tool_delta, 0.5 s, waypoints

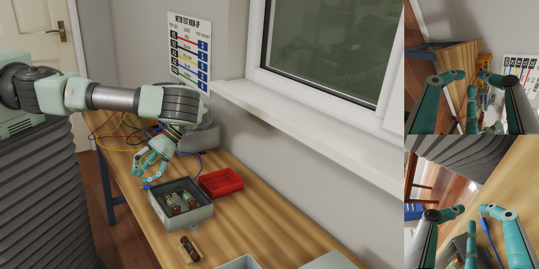R -196 584 875, -62 68 -39, 58 73 35, 31, tips 0 -23 147, 21 12 147, -21 12 146. L -653 516 1485, 82 42 40, 15 -82 56, 28, tips 0 22 146, 19 -11 146, -19 -11 147. Base. Camera 1397, 0 45 89, 100 0 0

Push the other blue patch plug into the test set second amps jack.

R491502509500501501499t500500500i500500500m500500500 L500500500500500500499t500499500i500500500m500500500 B500500500
